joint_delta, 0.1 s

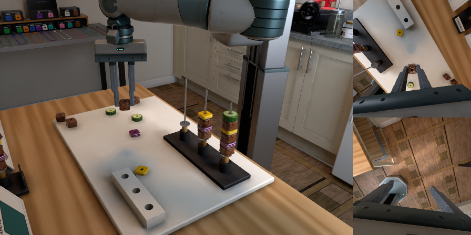R joints -19 128 25 123 -58 73 -130, 450 -368 294, 0 0 -100, -14 -99 0, 128. L joints 92 69 -89 99 -89 92 -65, 563 490 151, 0 0 -100, 100 -9 0, 30. Torso joints 723. Base. Camera 591 1272 496, -20 -87 -46, -98 21 1

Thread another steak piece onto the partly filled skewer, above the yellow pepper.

L528576521557521551558498 B500500500
